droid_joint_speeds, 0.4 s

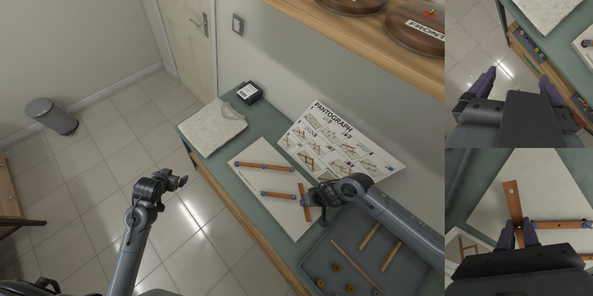R joints 53 57 -84 97 -67 -22 110, 403 -329 78, 0 0 -100, -25 97 0, 21. L joints -27 -1 3 133 -3 -78 0, 369 260 163, 47 2 -88, 1 -100 -2, 94. Torso joints 574. Base. Camera 220 14 865, 42 10 -90, 23 -97 0

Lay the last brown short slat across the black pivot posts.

[0.17, -0.42, 0.01, -0.08, -0.27, -0.04, 0.51, 1.00, 0.00, 0.01, -0.01, -0.01, 0.01, 0.01, 0.01, 0.00, 0.003, 0.000, 0.000, 0.000]
